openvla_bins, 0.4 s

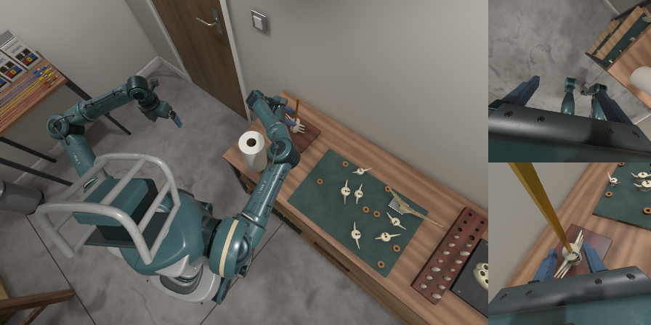R 216 -194 1032, 82 25 51, -7 93 -35, 50. L -317 -168 962, 14 36 92, 94 23 -24, 110. Base. Camera 1032, -14 -36 -92

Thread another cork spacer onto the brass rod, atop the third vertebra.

92 136 107 126 123 115 116 128 128 128 128 128 128 255 128 128 128
